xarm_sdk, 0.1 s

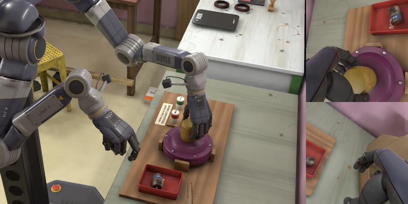R 365 -275 247, 0 0 -100, 97 -23 0, 60, tips 15 9 124, 23 84 126, 6 84 125, -10 40 66, -21 39 59. L 538 10 133, -17 29 -94, -51 79 33, 55, tips 15 -13 124, 22 -83 126, 4 -83 125, -13 -77 122, -27 -79 109. Base. Camera 599 -1160 1123, -13 78 -61, 98 19 4
right.set_servo_cartesian([365.3, -275.1, 247.3, 180.0, 0.1, 76.7])
right.set_gripper_position(535)
right.move_thumb(14.7, 8.8, 124.1)
right.move_index(23.2, 84.3, 125.6)
right.move_middle(6.2, 84.1, 125.1)
right.move_ring(-9.7, 40.2, 65.9)
right.move_little(-21.4, 39.5, 59.1)
left.set_servo_cartesian([537.8, 10.4, 133.5, 160.5, 0.6, -147.3])
left.set_gripper_position(488)
left.move_thumb(15.1, -12.9, 124.2)
left.move_index(21.7, -83.1, 125.5)
left.move_middle(4.1, -83.2, 125.2)
left.move_ring(-12.8, -77.4, 121.6)
left.move_little(-27.4, -79.4, 109.4)
base.move(0.0, 0.0, 0.0)

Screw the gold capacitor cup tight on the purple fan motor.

right.set_servo_cartesian([365.8, -275.3, 247.1, 180.0, 0.0, 76.7])
right.set_gripper_position(532)
right.move_thumb(14.7, 8.9, 124.2)
right.move_index(23.2, 84.5, 125.6)
right.move_middle(6.3, 84.1, 125.1)
right.move_ring(-9.7, 40.2, 66.0)
right.move_little(-21.2, 39.5, 58.5)
left.set_servo_cartesian([537.3, 11.1, 130.8, 160.1, 0.2, -174.6])
left.set_gripper_position(357)
left.move_thumb(15.8, -45.9, 116.3)
left.move_index(20.6, -62.6, 122.6)
left.move_middle(4.5, -71.8, 123.3)
left.move_ring(-12.8, -77.9, 121.6)
left.move_little(-27.3, -79.8, 109.4)
base.move(0.1, -0.1, 0.0)
